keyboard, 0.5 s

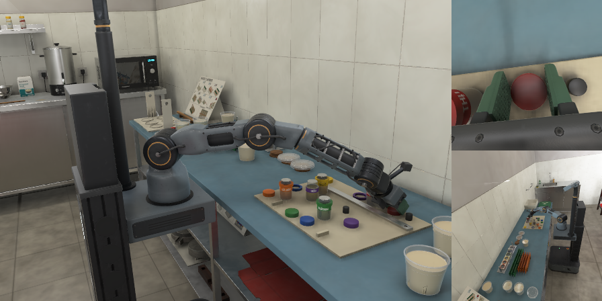R 519 557 1132, 62 72 31, 45 -1 -89, 43. Base. Camera 1390, -1 30 95, 100 4 0

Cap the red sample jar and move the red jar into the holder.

> a7 r53 w5 q1 x10
